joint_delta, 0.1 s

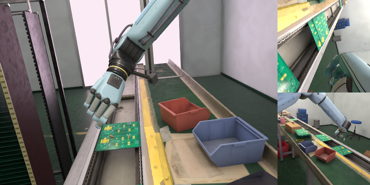R joints -53 56 -18 81 -91 -55 12, 705 547 74, 35 47 -81, -75 66 6, 20, tips 17 22 106, 17 72 107, 7 44 74, -10 41 66, -21 39 60. Torso joints 565. Camera 272 809 302, 68 -67 -30, -72 -69 -10

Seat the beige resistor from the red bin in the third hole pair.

R525512479492453447472501t500500500i500499500m500500500r500499499l501500499
